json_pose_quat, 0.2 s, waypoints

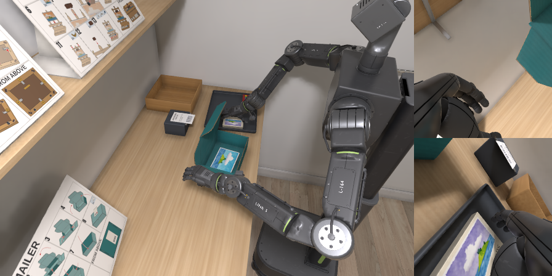R 526 -203 816, 8 -19 -98, 97 26 3, 81, tips 13 -29 91, 18 109 91, 3 109 92, -11 109 89, -26 104 71. L 492 352 981, 52 -9 -85, -84 14 -53, 36, tips 13 -15 104, 18 -64 106, 4 -63 105, -11 -64 102, -23 -66 92. Base. Camera 212 898 1763, 28 -67 -69, -92 -40 1
{"right": {"position": [0.526, -0.203, 0.816], "rotation": [0.092, 0.608, 0.787, -0.049], "gripper": 0.081, "thumb": [0.013, -0.029, 0.091], "index": [0.018, 0.109, 0.091], "middle": [0.003, 0.109, 0.092], "ring": [-0.011, 0.109, 0.089], "little": [-0.026, 0.104, 0.071]}, "left": {"position": [0.492, 0.352, 0.981], "rotation": [0.175, -0.620, 0.735, -0.211], "gripper": 0.036, "thumb": [0.013, -0.015, 0.104], "index": [0.018, -0.064, 0.106], "middle": [0.004, -0.063, 0.105], "ring": [-0.011, -0.064, 0.102], "little": [-0.023, -0.066, 0.092]}, "base": [0.000, 0.000, 0.000]}

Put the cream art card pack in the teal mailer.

{"right": {"position": [0.526, -0.202, 0.809], "rotation": [0.093, 0.608, 0.787, -0.049], "thumb": [0.013, -0.030, 0.090], "index": [0.017, 0.109, 0.091], "ring": [-0.011, 0.110, 0.089], "little": [-0.026, 0.105, 0.071]}, "left": {"thumb": [0.013, -0.014, 0.104], "index": [0.018, -0.064, 0.105]}}
